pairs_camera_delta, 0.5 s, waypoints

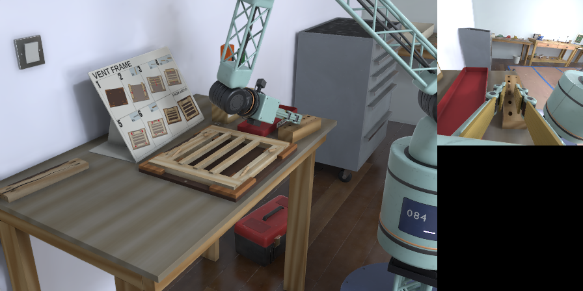R 256 -99 1603, 68 14 72, 67 29 -68, 25. Camera 627, -1 -91 -40

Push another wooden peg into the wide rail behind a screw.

position x=+0 y=+0 z=+0 rotation rx=+0.1 ry=+0.0 rz=+0.0 grip=-25
